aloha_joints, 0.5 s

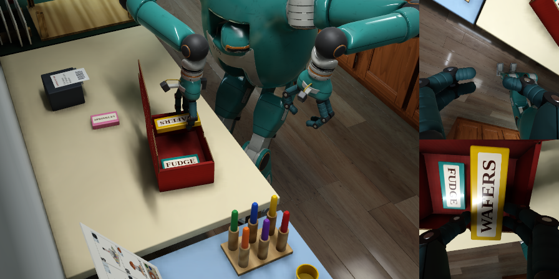R joints 122 19 -83 76 -87 88 24, 487 105 116, 10 -9 -99, -53 -85 2, 44, tips 0 -34 145, 12 28 146, -12 26 146. L joints 125 118 -92 116 -67 87 -66, 385 419 211, 6 -14 -99, 0 -99 14, 36, tips 0 27 130, 12 -26 131, -12 -26 130. Torso joints 406. Base. Camera 1317 847 1039, -58 -46 -67, -62 78 1
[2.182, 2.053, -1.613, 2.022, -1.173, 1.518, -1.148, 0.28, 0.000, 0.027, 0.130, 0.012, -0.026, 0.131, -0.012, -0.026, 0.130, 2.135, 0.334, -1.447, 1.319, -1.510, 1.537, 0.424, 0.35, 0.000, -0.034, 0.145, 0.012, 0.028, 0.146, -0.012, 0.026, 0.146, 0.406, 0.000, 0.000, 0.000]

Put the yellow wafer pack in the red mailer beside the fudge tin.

[2.182, 2.053, -1.613, 2.022, -1.173, 1.518, -1.148, 0.29, 0.000, 0.027, 0.130, 0.012, -0.026, 0.131, -0.012, -0.026, 0.131, 2.038, 0.285, -1.511, 1.263, -1.588, 1.448, 0.405, 0.23, 0.000, -0.025, 0.144, 0.012, 0.021, 0.144, -0.012, 0.021, 0.145, 0.406, 0.000, 0.000, 0.000]
